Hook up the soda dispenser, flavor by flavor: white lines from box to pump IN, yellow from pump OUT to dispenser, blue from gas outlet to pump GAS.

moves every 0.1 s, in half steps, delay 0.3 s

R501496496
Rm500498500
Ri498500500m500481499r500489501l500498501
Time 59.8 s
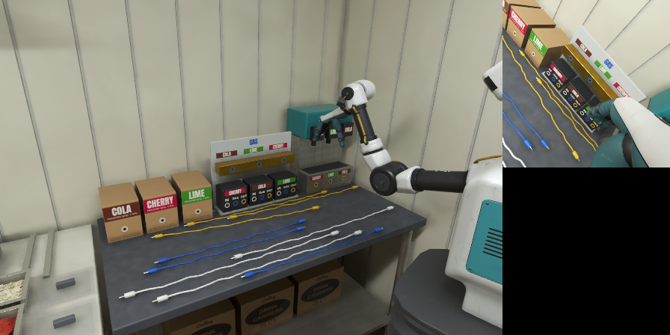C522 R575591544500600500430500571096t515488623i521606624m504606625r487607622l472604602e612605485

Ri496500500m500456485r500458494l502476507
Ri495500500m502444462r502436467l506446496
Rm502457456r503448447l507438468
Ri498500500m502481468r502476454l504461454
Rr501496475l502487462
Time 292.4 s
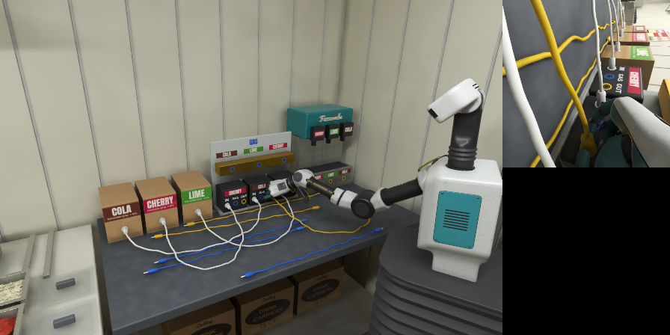C522 R524684614465564568411500454011t519529605i519565607m507544566r490541558l478540553e617655537

R532440475499512498500t500500501m500500502r500500502l500500502
R553432477497522497500r500500502
R575448485496532495500t501501500r500500502
R588470493496536495500r500500502l501500501
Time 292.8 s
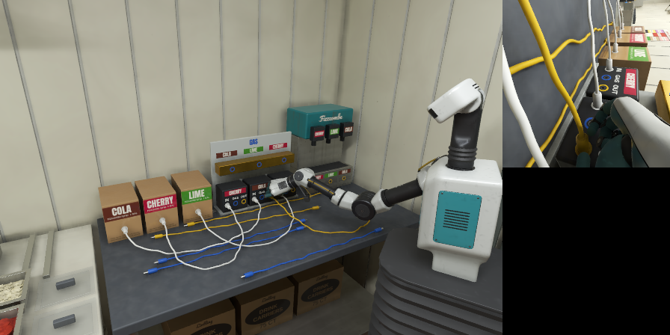C522 R526681613465564568411500455013t517528606i517567607m506543573r490541562l478540557e618657536

R594488498496540495500r500500502
R592492500496540495500
R592496498496540495500
R594496498498538494500
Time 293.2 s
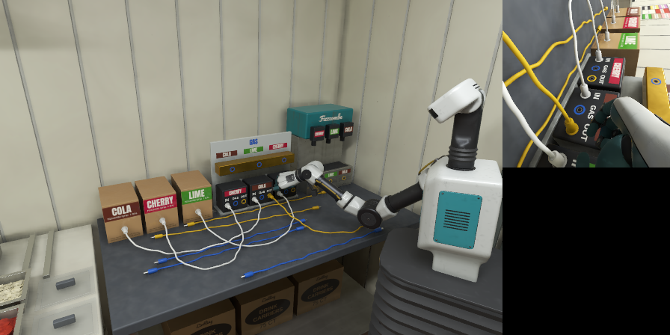C522 R539671610480567572404501472012t517528607i517566608m506543574r490541564l478540559e624665532

R596498499498536494500
R596498499496532495500
R580498500497524497500
R558498498499516498500
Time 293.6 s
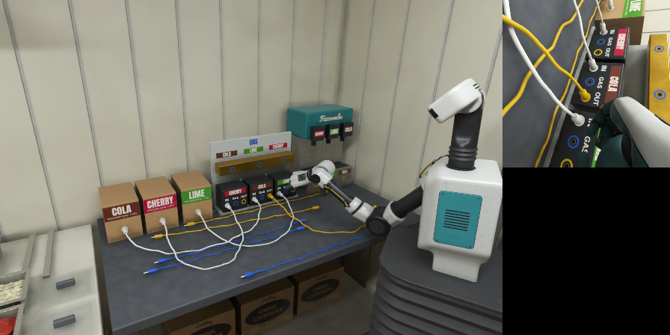C522 R558671610501569573400504497011t518528607i517566608m506543574r490541566l479540560e632671529

R529496499
hold
R501496497
hold
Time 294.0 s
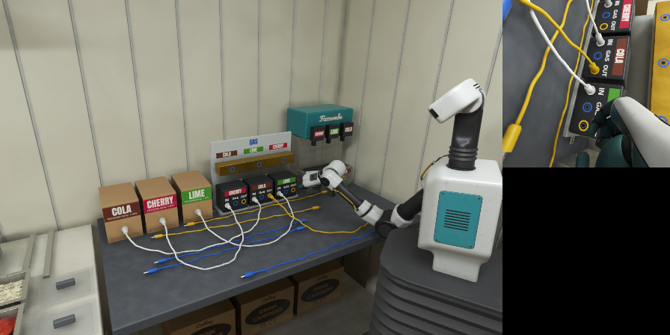C522 R574671610514570570401505514011t518528607i517566608m506543574r490541566l479540560e641675530

hold
B496499495
B486497482
R505494496500500500500 B473495464
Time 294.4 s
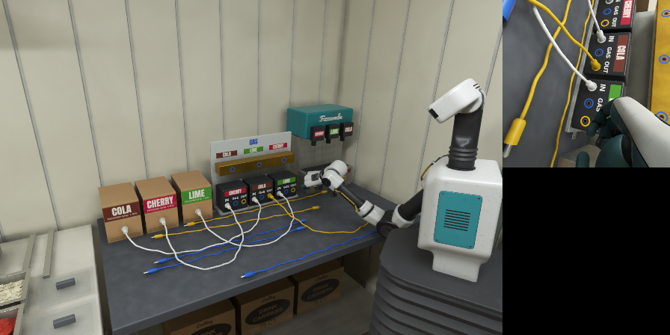C522 R576671610515570570401506515011t518528607i517566608m506543574r490541566l479540560e642675530

B462493449
B457492442
B457492443
B464493453
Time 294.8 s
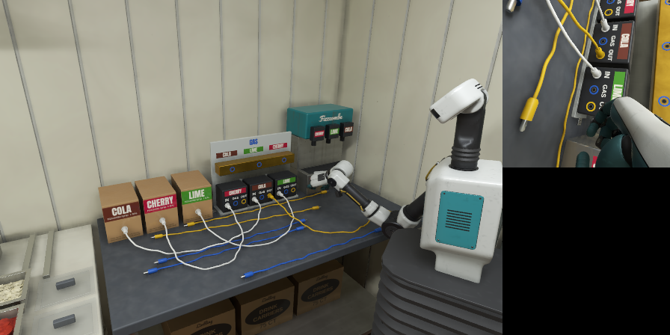C522 R589672612519570569402507521011t518528607i517566608m506543574r490541566l479540560e652675528

B477495469
B491498487
hold
hold
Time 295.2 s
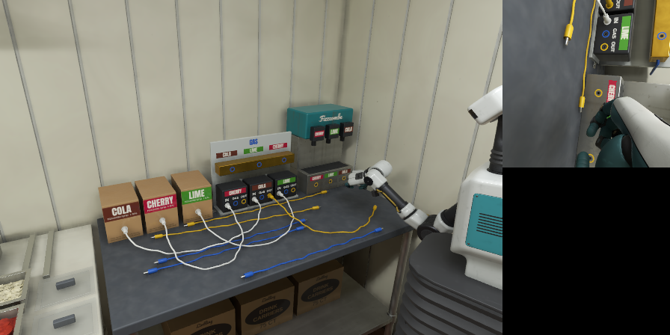C522 R635670611529570565407505536011t518528607i517566608m506543574r490541566l479540560e681675519

hold
hold
hold
hold
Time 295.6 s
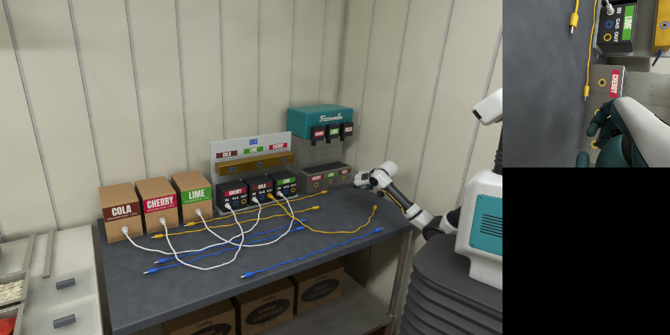C522 R639671612531570564408506538011t518528607i517566608m506543574r490541566l479540560e684675518

hold
hold
hold
hold
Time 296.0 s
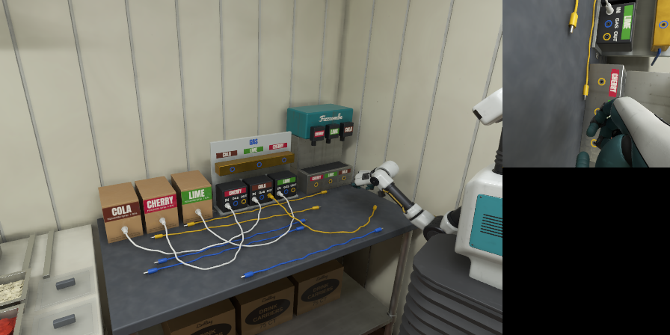C522 R640671611531570564408506538011t518528607i517566608m506543574r490541566l479540560e685675518

R515498487501502502500
R531502478503504501500
R550512465503506503500
R560522458504510507500
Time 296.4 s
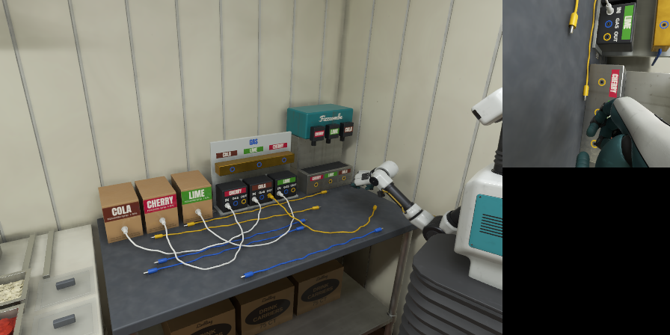C522 R639671611531570564408506538011t518528607i517566608m506543574r490541566l479540560e685675518

R556538459504510507500
R544550467504510505500
R524548482
R508538493
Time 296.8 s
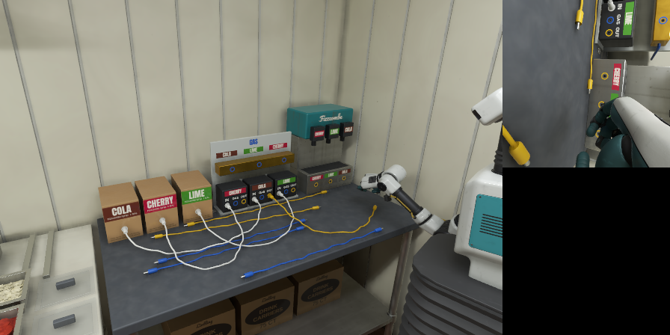C522 R648674606532570564409503542011t518528607i517566608m506543574r490541566l479540560e696678514

R499520498
hold
hold
hold
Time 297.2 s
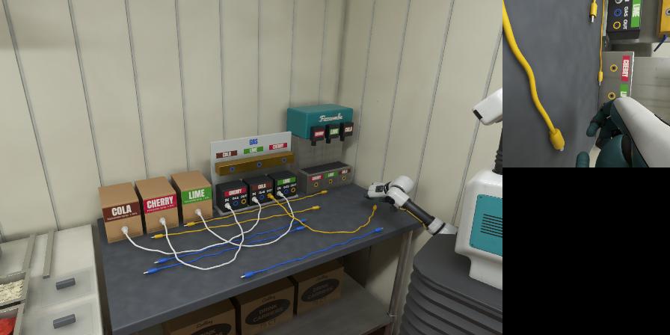C522 R654683602533569564411500546011t518528607i517566608m506543574r490541566l479540560e705681507

R501508496502500499500
R501522496
R501536497
R499538498
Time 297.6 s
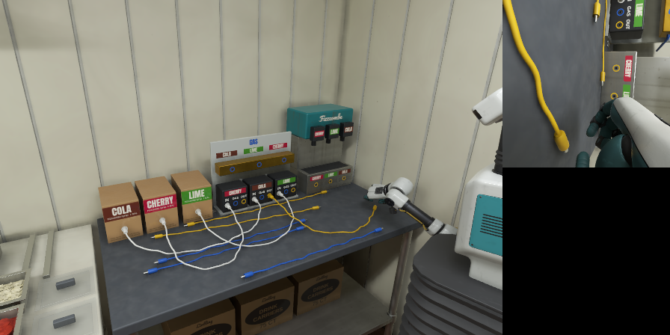C522 R654684602533569564411500546011t518528607i517566608m506543574r490541566l479540560e705681506

R499536498
R499526498
R499512498
hold
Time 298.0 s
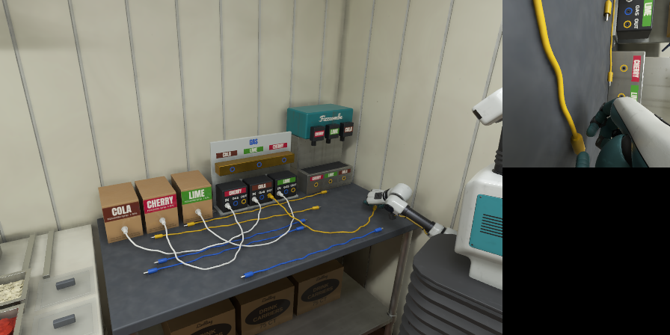C522 R654692602533569564411500546011t518528607i517566608m506543574r490541566l479540560e705682503

hold
Rt500505500i501495500
hold
Ri501495500
Ri500495500
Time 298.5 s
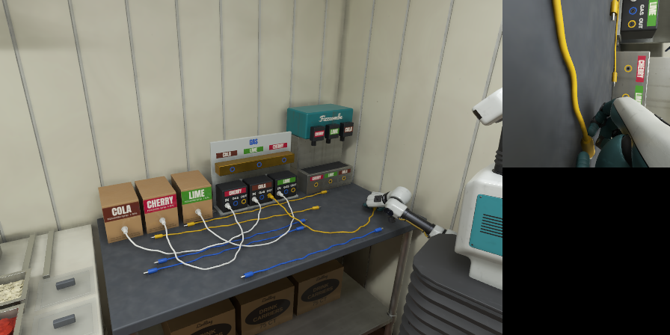C522 R654695602533569565411500546011t518528607i517566608m506543574r490541566l479540560e706683502

Rt500498500i500499500
Rt500500498i500497498m500500499l500500499
Rt501503497i501495497m500500497r500500497l500500497
Rt500503498i500497498
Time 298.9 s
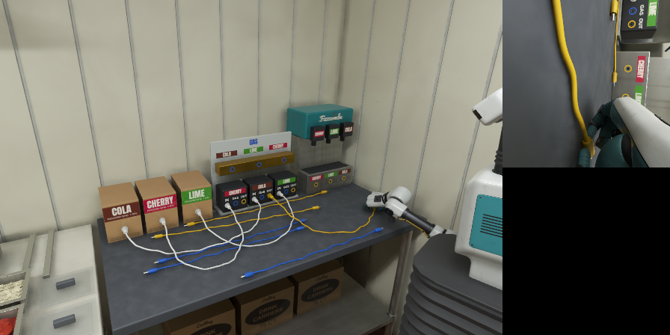C522 R654694602533569565411500546005t517533607i518561608m506543574r490541566l479540560e706683502

Rt500503499i500497499m500500497r500500497
Rm500500497r500500497l501500498
Rm500500497l501501498
Ri501496499m500500497r500500497l500501498
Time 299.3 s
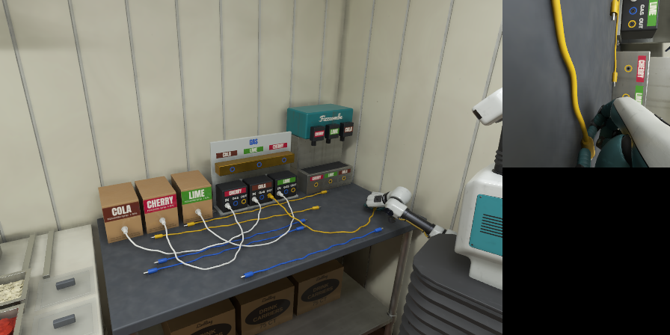C522 R654695602533569564411500546004t518533606i518560607m506543571r490540563l479540557e706683502

hold
Rm500501498r500501498l500500498
R498486494t500504498i501494497m500501498
R497466490t500506497i501492496m500501498r500501498l500501498
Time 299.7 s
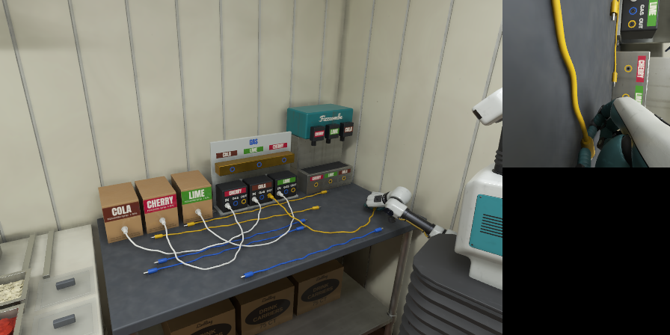C522 R654695602533569565411500546004t518533606i518560608m506543568r490540560l479540555e706683502

R491444492499496496500m500501497
R486432496499486490500t501507497i502491496r500501498l500501498
R484436503496478482500i502491496
R485448511495472478500m500500499
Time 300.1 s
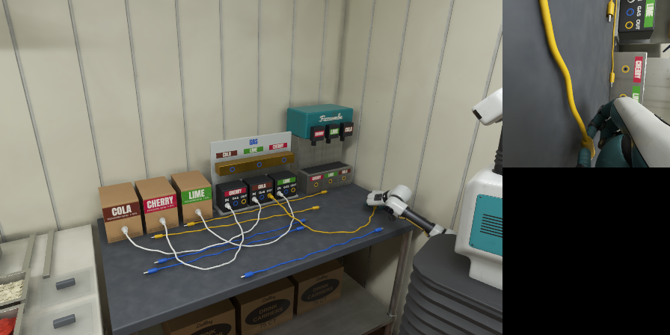C522 R653691601533569565411500546004t518533606i518560608m506544565r490541558l478541553e705683502

R485460519493470479500
R484470524493470479500
R485476526495470477500t500509496i501490494r499501499
R483480526495470477500t500508496i501491495
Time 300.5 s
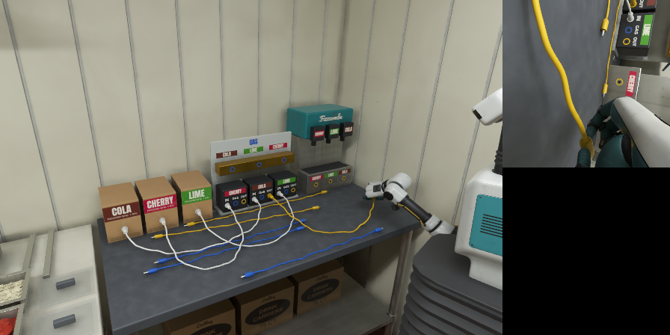C522 R650680603531566568406512531005t518533606i519559608m506545563r490542557l478542551e702680509

R481482527495470478500
R482486529493470479500
R482488531493470479500t501509496i502490494
R481490533495472478500t501507497i502491495
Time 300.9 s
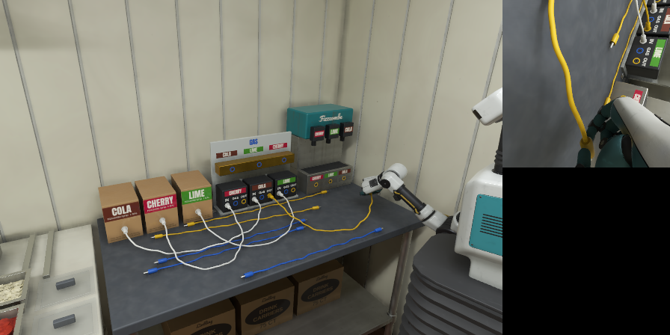C522 R647676608527565571405528511005t518533606i518559608m506545563r490543556l478542551e698676519

R479492532496476482500t500507497
R479494528496480487500
R487496519497486490500
R494496508
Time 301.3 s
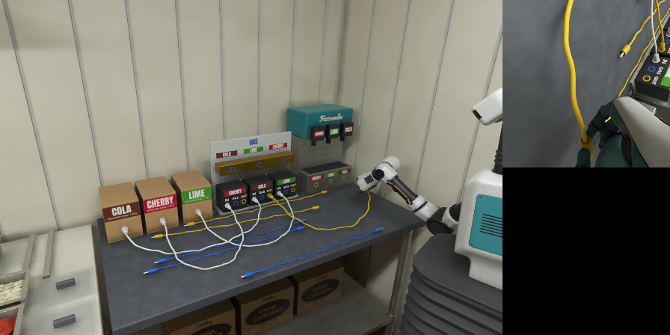C522 R643675615523564574410542491005t518533606i519559608m506545563r490543556l478542551e692670527

hold
hold
hold
B502497500
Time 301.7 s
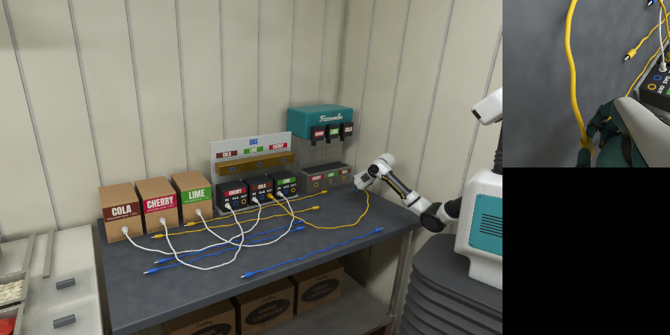C522 R641675619520564574413547483004t518533606i519559608m506545563r490543556l478542551e687666530

B509487500
B518475500
B526464499
B531458499
B532457499
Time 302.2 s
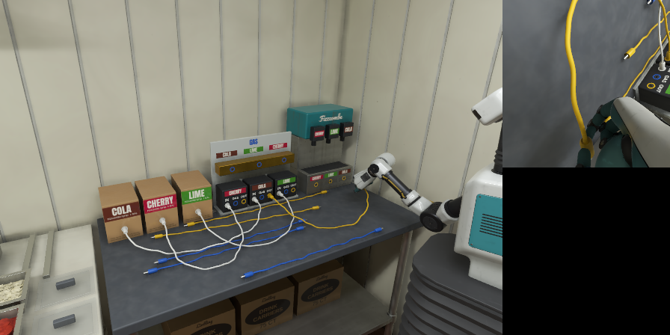C522 R641674620520563575413547484004t518533606i519559608m506545563r490543556l478542551e687666533

B528463499
B520472500
B511484500
hold
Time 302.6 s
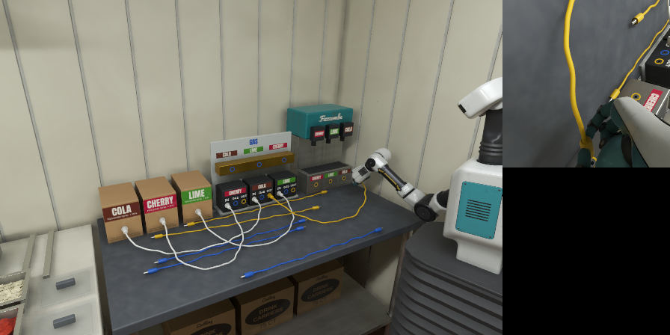C522 R645675643520564574413546484004t518533606i519559608m506545563r490543556l478542551e691666554

hold
hold
hold
hold
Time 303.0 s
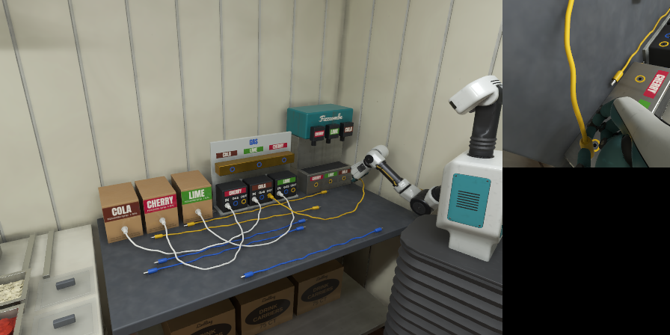C522 R647675652520564574413546484004t518533606i519559608m506545563r490543556l478542551e692667563

hold
hold
hold
hold
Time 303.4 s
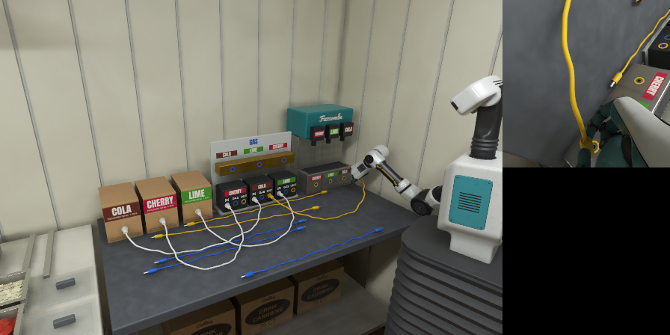C522 R647675652520564574413547484004t518533606i519559608m506545563r490543556l478542551e692666563

hold
hold
R493500504499494498500
R487504511499486496500
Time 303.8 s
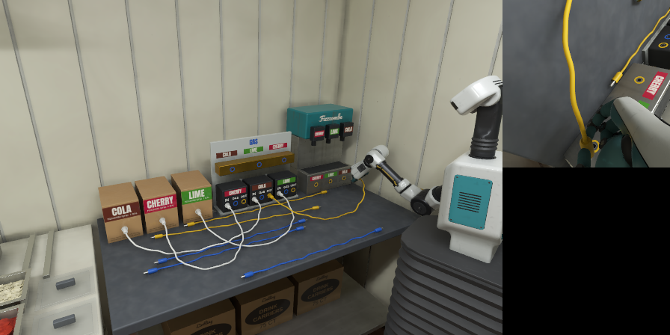C522 R647675652520564574413547484004t518533606i519559608m506545563r490543556l478542551e692666563

R482510516498478494500
R481516519498472492500
R482518523498470492500
R484522524498472492500
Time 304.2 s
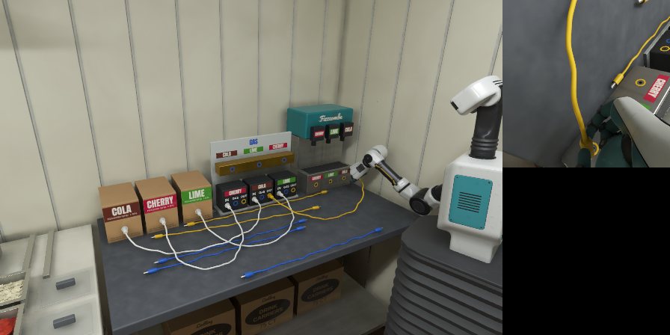C522 R645676654517564575415548479004t518533606i519559608m506545563r490543556l478542551e691666564

R486522523498482494500
R487522519499492498500t501507497
R490512509
hold
